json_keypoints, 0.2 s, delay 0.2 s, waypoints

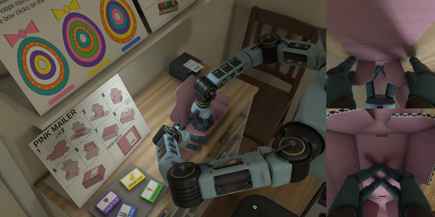R 457 10 16, 1 -1 -100, -100 2 -1, 0, tips 19 -9 130, 19 6 129, -19 7 129, -19 -7 129. L 458 98 26, -1 -72 -70, 100 -1 0, 112, tips 19 68 128, 19 -61 131, -19 -67 129, -19 66 130. Base. Camera 46 809 1066, 41 -54 -73, -80 -60 -1
{"right": {"points": [455.5, 10.5, 136.2, 466.9, 9.5, 16.4, 446.9, 9.9, 16.1], "thumb": [18.7, -9.1, 129.7], "index": [18.6, 6.4, 129.4], "middle": [-18.6, 6.9, 129.2], "ring": [-18.6, -7.5, 129.4]}, "left": {"points": [458.9, 184.2, 109.7, 523.5, 97.1, 26.2, 391.8, 98.9, 26.2], "thumb": [18.6, 68.3, 128.3], "index": [18.6, -60.7, 131.2], "middle": [-18.6, -67.1, 129.3], "ring": [-18.6, 66.3, 129.8]}, "base": [0.0, 0.0, 0.000]}

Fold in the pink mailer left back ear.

{"right": {"points": [457.4, 9.8, 131.2, 468.2, 8.9, 11.2, 448.0, 9.4, 11.1], "thumb": [18.7, -4.4, 131.6], "index": [18.6, 4.4, 130.9], "middle": [-18.6, 5.9, 131.2], "ring": [-18.6, -3.9, 131.2]}, "left": {"points": [460.0, 185.8, 108.9, 515.3, 96.2, 28.4, 402.5, 96.9, 29.1], "thumb": [18.6, 54.6, 132.0], "index": [18.6, -52.0, 133.5], "middle": [-18.6, -52.8, 133.7], "ring": [-18.6, 52.5, 133.3]}}
